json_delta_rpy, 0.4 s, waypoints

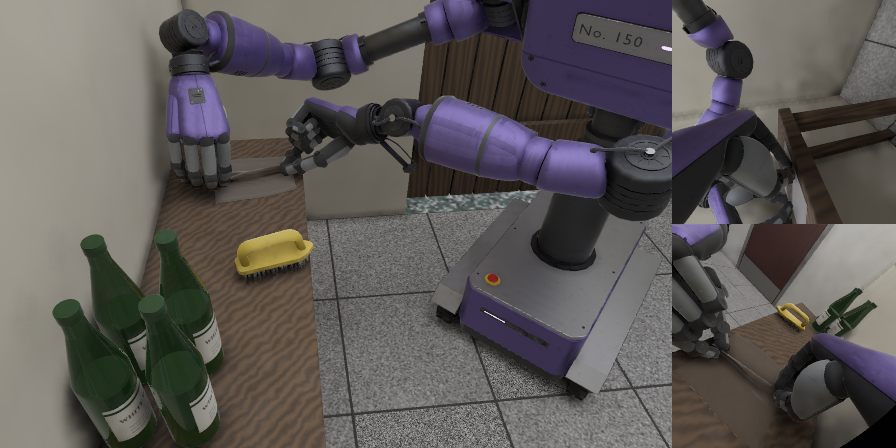R 831 -677 25, 5 -2 -100, 55 84 1, 0, tips 28 74 214, 36 97 217, 7 99 217, -22 98 213, -49 101 191. L 681 -581 19, 67 -48 -56, 57 82 -3, 0, tips 27 -70 215, 29 -96 217, 12 -78 109, -17 -75 98, -39 -73 89. Camera 1427 183 748, -58 -48 -66, -63 77 0

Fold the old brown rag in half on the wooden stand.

{"right": {"position": {"x": 0.3, "y": -0.8, "z": 0.9}, "rotation": {"roll": -0.2, "pitch": 0.1, "yaw": 0.0}, "grip": 0.10, "thumb": {"thumb_x": -1.2, "thumb_y": -15.3, "thumb_z": 4.2}, "index": {"index_x": 0.0, "index_y": 8.8, "index_z": 1.9}, "middle": {"middle_x": 0.0, "middle_y": 7.3, "middle_z": 1.6}, "ring": {"ring_x": 0.0, "ring_y": 8.5, "ring_z": 0.0}, "little": {"little_x": 0.0, "little_y": 8.9, "little_z": 0.0}}, "left": {"position": {"x": 1.6, "y": 0.5, "z": -3.1}, "rotation": {"roll": 0.3, "pitch": 0.0, "yaw": 0.1}, "thumb": {"thumb_x": 1.0, "thumb_y": -6.2, "thumb_z": -1.9}, "index": {"index_x": 1.0, "index_y": 7.0, "index_z": -2.0}, "middle": {"middle_x": -0.1, "middle_y": -0.2, "middle_z": 0.1}, "ring": {"ring_x": -0.2, "ring_y": -0.4, "ring_z": -0.5}, "little": {"little_x": 0.7, "little_y": 0.0, "little_z": 0.0}}}
